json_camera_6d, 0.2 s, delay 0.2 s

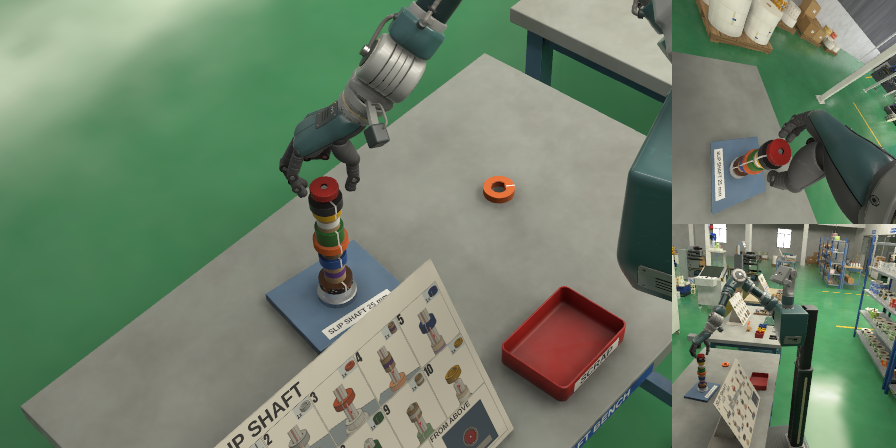R -15 -57 1608, 9 68 73, -100 3 9, 54, tips 15 12 125, 24 81 125, 7 81 125, -10 41 66, -21 39 59. Base. Camera 1396, -8 -68 -73
{"arm": {"position": [-0.015, -0.057, 1.608], "rotation": [-0.039, 0.733, -0.679, -0.995, 0.033, 0.094], "gripper": 0.054, "thumb": [0.015, 0.012, 0.125], "index": [0.024, 0.081, 0.125], "middle": [0.007, 0.081, 0.125], "ring": [-0.010, 0.041, 0.066], "little": [-0.021, 0.039, 0.059]}, "base": [0.000, 0.000, 0.000]}

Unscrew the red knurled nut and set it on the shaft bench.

{"arm": {"position": [-0.016, -0.056, 1.608], "rotation": [-0.734, 0.541, -0.410, -0.673, -0.500, 0.545], "gripper": 0.054, "thumb": [0.015, 0.012, 0.125], "index": [0.024, 0.082, 0.125], "middle": [0.007, 0.082, 0.125], "ring": [-0.010, 0.041, 0.066], "little": [-0.021, 0.040, 0.059]}, "base": [0.000, 0.000, 0.000]}
